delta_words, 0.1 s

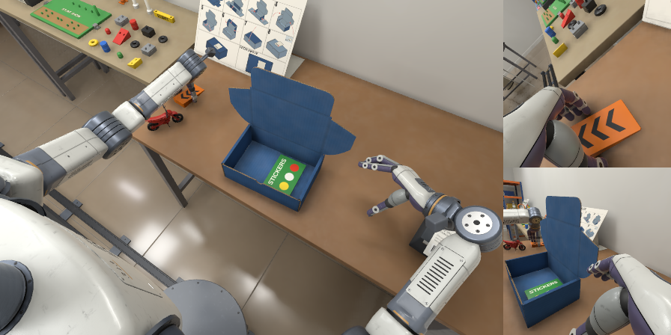R 248 637 307, -62 75 22, -6 -33 94, 96, tips 15 -12 123, 21 104 125, 4 106 125, -12 107 122, -28 104 102. L -282 788 781, 0 100 0, 79 0 -62, 71, tips 15 -3 124, 21 -85 125, 4 -93 125, -13 -91 121, -27 -96 106. Base. Camera 1588, -4 86 50, 100 5 0

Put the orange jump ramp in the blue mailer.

R right 0t500500500i500501500m500500500r500499500l500500500 L down 4 tipaway 0 close 10t500494500i500506500m500505500r500506500l500502501 B500500500
